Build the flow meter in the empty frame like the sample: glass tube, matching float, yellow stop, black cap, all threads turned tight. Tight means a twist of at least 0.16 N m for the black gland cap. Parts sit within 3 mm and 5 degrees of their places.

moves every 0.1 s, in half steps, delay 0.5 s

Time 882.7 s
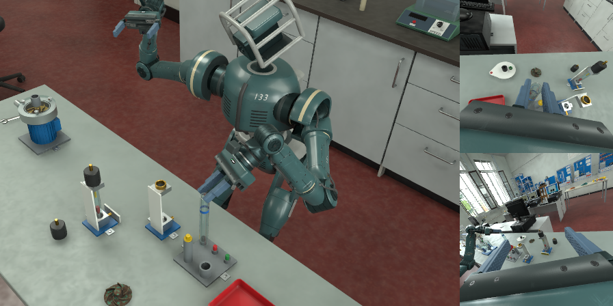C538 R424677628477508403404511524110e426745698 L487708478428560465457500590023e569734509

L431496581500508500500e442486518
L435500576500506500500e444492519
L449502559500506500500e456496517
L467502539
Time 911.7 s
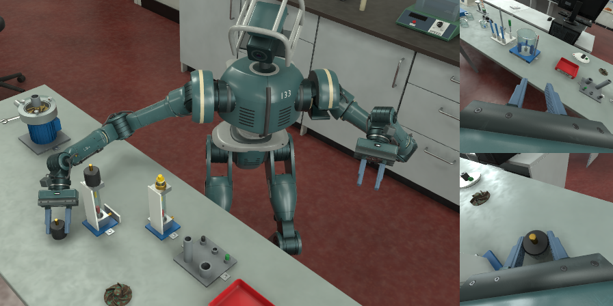C538 R379784504508561421400500490043e411760614 L602724502473553420405501532036e655748583

R500416500500492500500
R502402501500492500500
R502398501500492500500
R503396499500490500500
R503396499500490500500
R503396499500492500500
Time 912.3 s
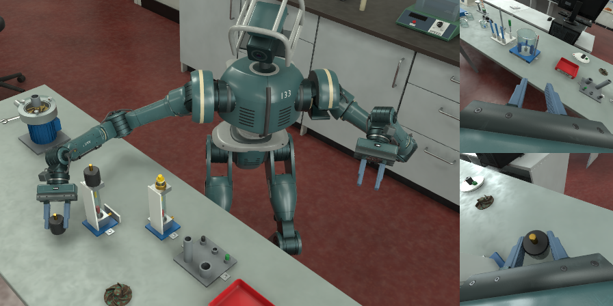C538 R379773504509561422401500489043e408755612 L602724502473553420405501532036e655748583

R504398500500492500500
R514400503500490500500
R530404507500490500500
R552416510500492500500
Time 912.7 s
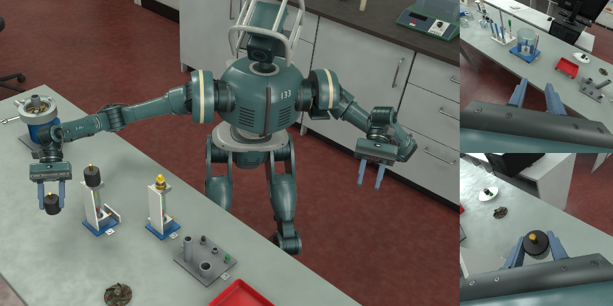C538 R380751505514561422402500482043e405745608 L602724502473553420405501532036e655748583

R570432513500492500500
R585454519500490500500
R595472522500490500500
R601490523500490500500
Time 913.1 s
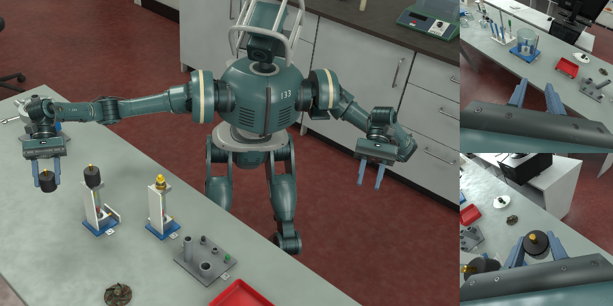C538 R382730505520561423403500475043e402735603 L602724502473553420405501532036e655748583

R604500523500490500500e502520513
R604506523501490498500e502518513
R599510522501490498500e502514508
R585528519501490498500
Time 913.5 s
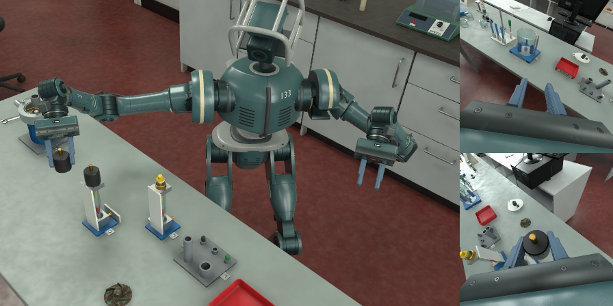C538 R398716508524561425405500469043e402735603 L602724502473553420405501532036e655748583

R567546514501492498500
R541550509500494500500
R516540504498496499500
R504522502
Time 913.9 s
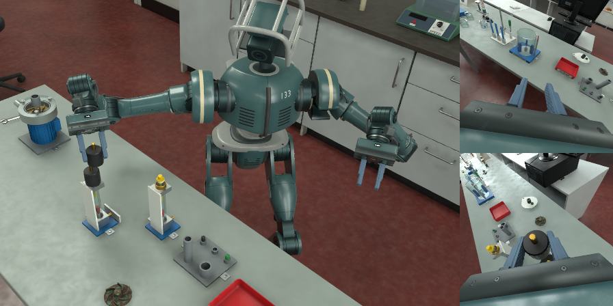C538 R420716513529561426407500463043e403739605 L602724502473553420405501532036e655748583

hold
hold
R519500499
R542500498
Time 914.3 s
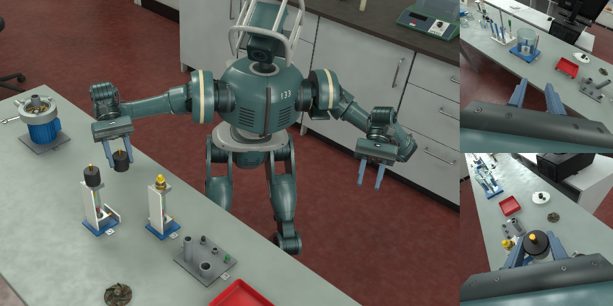C538 R432725516532561428409499459043e405746608 L602724502473553420405501532036e655748583

R567500498
R583500498
R588500498
R581502499
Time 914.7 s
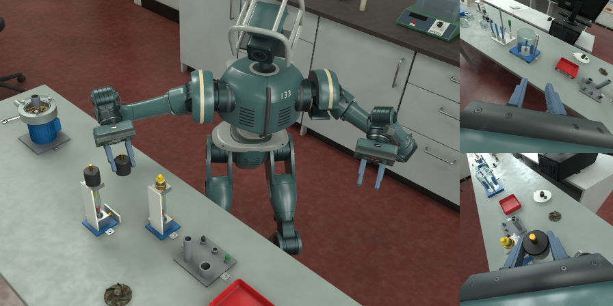C538 R433727516533561428409500458043e405746608 L602724502473553420405501532036e655748583

R559504500
R534508500
R515520501
R504532500e503510511
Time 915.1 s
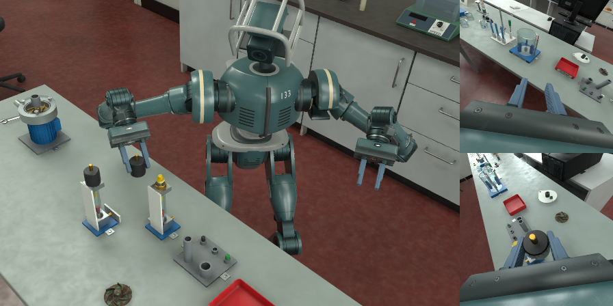C538 R448727515533561428409500458043e403741605 L602724502473553420405501532036e655748583

R500536500
R498534499
R500530500
R500524500502500501500
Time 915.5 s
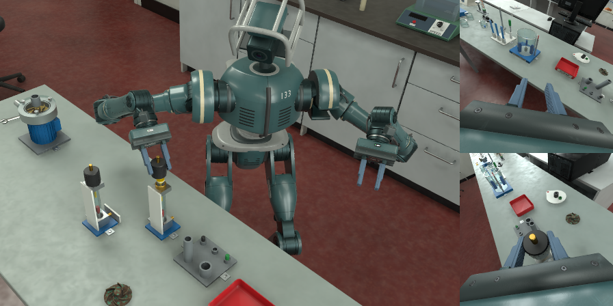C538 R459728515533561428409500458043e403738604 L602724502473553420405501532036e655748583

hold
R501510498
hold
hold
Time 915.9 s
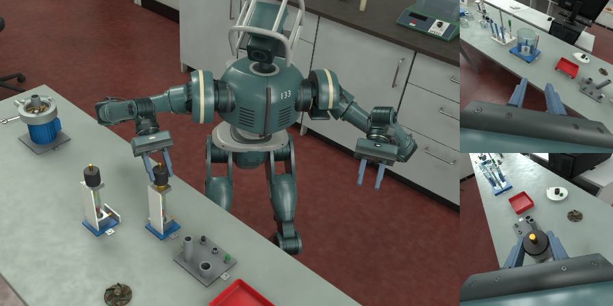C538 R459736515533561428409500458043e404742607 L602724502473553420405501532036e655748583

R501510498503508499500
R499510497503516499500
R497510496503526499500
R497510496503534499500
